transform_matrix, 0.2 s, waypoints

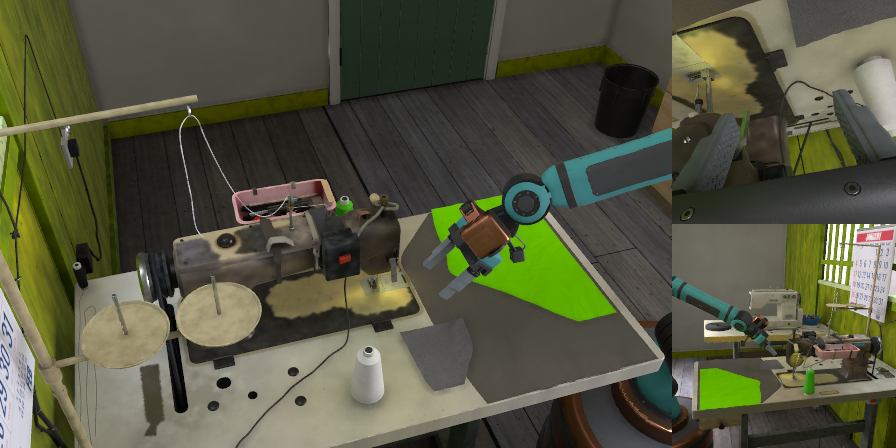R 516 368 120, 42 55 -72, -79 62 0, 74. Camera 111 1227 1077, 45 -60 -66, -80 -60 -1
matrix: -0.445 -0.788 0.425 0.516 -0.566 0.615 0.549 0.368 -0.694 0.004 -0.720 0.120; gripper: 0.074

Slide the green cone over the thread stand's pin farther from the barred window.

matrix: -0.433 -0.772 0.465 0.565 -0.528 0.635 0.564 0.306 -0.731 -0.001 -0.683 0.128
